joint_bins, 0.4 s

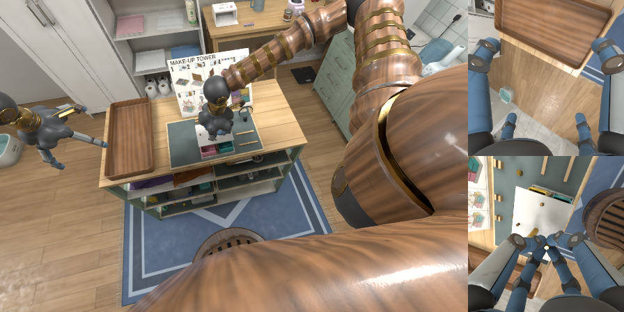R joints 43 96 -118 125 65 -62 -51, 552 -151 1054, 22 2 -98, -76 63 -15, 9, tips 0 -12 179, 15 0 178, -1 16 179, -14 1 179. L joints 69 69 -86 119 55 -89 101, 665 353 1161, 40 3 -91, -52 -81 -26, 195, tips 0 110 179, 110 0 179, 0 -110 179, -110 0 179. Torso joints 507. Camera 62 -24 1737, 44 -19 -88, -40 -91 -1

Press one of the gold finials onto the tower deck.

125 123 122 128 118 129 127 0 128 128 128 128 128 128 128 128 128 128 128 128 128 128 128 128 128 128 128 255 128 128 128 128 128 128 128 128 128 128 128 128 128
